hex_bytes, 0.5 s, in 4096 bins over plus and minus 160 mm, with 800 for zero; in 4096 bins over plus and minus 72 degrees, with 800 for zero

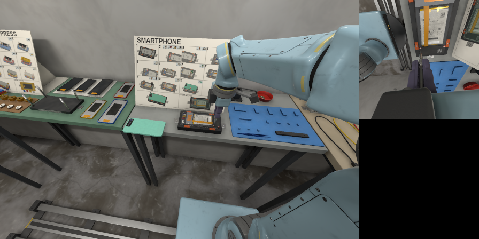R 134 328 346, -1 100 0, 1 0 100, 7. Base. Head 8 46. Camera 427, 0 72 70, 100 0 0

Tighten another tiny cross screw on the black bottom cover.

8248178017F67FFDDCFE4800800800800800
